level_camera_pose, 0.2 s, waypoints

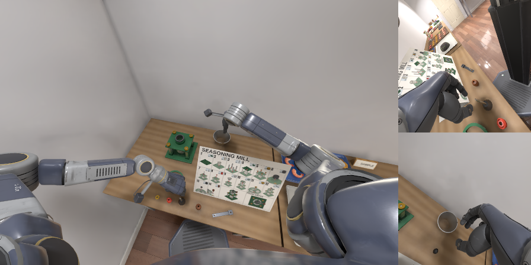R 136 527 444, 0 100 0, 20 0 98, 32, tips 15 23 124, 24 70 125, 6 70 126, -10 40 66, -21 39 60. L -101 665 160, 0 100 -1, -96 0 28, 11, tips 16 -27 124, 16 -63 125, 6 -44 73, -10 -40 65, -21 -39 59. Base. Camera 820, 0 79 62, 100 0 0
R534632361500600500520500598032t500500500i500500500m500500500r500500500l500500500 L475666290500600499404500528011t500500500i500500500m500500500r500500500l500500500 B500500500

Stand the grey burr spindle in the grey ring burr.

R534632361500600500520500598031i500501500 L477672288500600500409500541014t499501501i499495501m499500500r500500501l500500501
